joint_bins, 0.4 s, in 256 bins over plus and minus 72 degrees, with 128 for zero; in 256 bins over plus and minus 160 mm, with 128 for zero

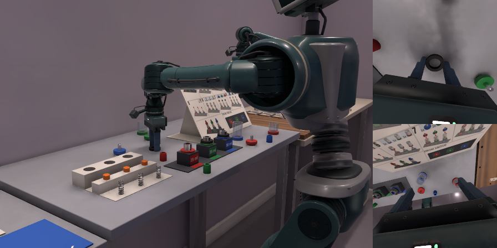R joints 97 65 -79 107 -82 106 -136, 419 -317 217, 0 0 -100, -1 -100 0, 110. L joints 86 14 -104 63 -87 76 -71, 562 80 13, 0 0 -100, 86 -50 0, 43. Torso joints 403. Base. Camera -346 1084 406, 59 -78 -22, -80 -60 0

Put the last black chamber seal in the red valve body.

128 128 128 128 128 128 128 255 130 129 129 131 129 130 129 76 128 128 128 128
